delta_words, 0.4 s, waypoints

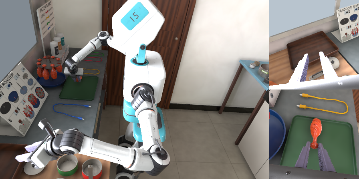R -365 924 1368, 0 85 53, 100 0 1, 24. L -340 667 477, -76 60 23, 29 0 96, 35. Base. Camera 1793, 6 58 81, 100 -10 0

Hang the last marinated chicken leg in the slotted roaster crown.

R up 43 away 16 tipnear 28 close 2 L right 0 tipaway 0 B500500500
